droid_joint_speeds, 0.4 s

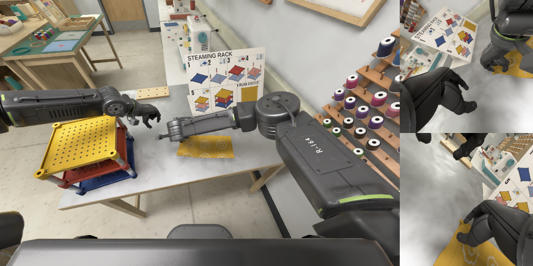R joints 83 2 -113 85 45 -69 101, 521 87 17, 0 0 -100, 100 0 0, 13, tips 13 22 104, 13 58 105, 5 36 60, -8 34 53, -18 33 47. L joints 106 55 -124 107 82 -31 17, 534 198 107, 0 0 -100, -78 63 0, 17, tips 13 -18 104, 13 -60 105, 6 -36 63, -8 -34 56, -18 -33 50. Torso joints 698. Base. Head 0 52. Camera 130 2 561, 61 0 -79, 0 -100 0

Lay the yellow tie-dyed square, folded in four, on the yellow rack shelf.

[0.15, 0.24, 0.06, 0.28, 0.04, 0.19, -0.33, 0.79, 0.000, -0.003, 0.000, 0.000, 0.000, 0.000, 0.000, 0.002, 0.003, 0.000, 0.000, 0.000, 0.000, -0.003, 0.004, -0.04, 0.01, 0.02, 0.03, 0.17, 0.03, -0.36, 0.78, 0.000, 0.000, 0.000, 0.000, 0.000, 0.000, 0.000, 0.000, 0.000, 0.000, 0.000, 0.000, 0.000, 0.000, 0.000, 0.000, 0.000, 0.000, 0.000, 0.00, 0.00]
